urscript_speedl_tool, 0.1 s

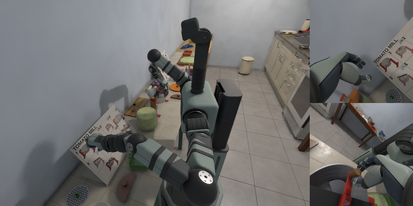R 47 659 1146, 4 100 2, 79 -2 -61, 30, tips 12 18 104, 20 61 106, 5 60 105, -9 34 55. L -294 528 439, -47 86 17, 81 51 -31, 30, tips 13 -18 105, 20 -61 105, 5 -61 105, -8 -34 55. Base. Camera 1629, -3 57 82, 100 5 0

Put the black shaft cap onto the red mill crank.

speedl(in_tool([-0.022, -0.035, -0.144, -0.07, -0.03, 0.37]), a=5) # right
rq_move(142) # right
set_thumb([0.000, -0.010, 0.000]) # right
set_index([0.000, 0.010, 0.000]) # right
set_middle([0.000, 0.000, 0.000]) # right
set_ring([0.000, 0.000, 0.000]) # right
speedl(in_tool([0.000, 0.000, 0.000, 0.00, 0.00, 0.00]), a=5) # left
rq_move(158) # left
set_thumb([0.000, 0.000, 0.000]) # left
set_index([0.000, 0.000, 0.000]) # left
set_middle([0.000, 0.000, 0.000]) # left
set_ring([0.000, 0.000, 0.000]) # left
set_base([0.000, 0.000, 0.00])
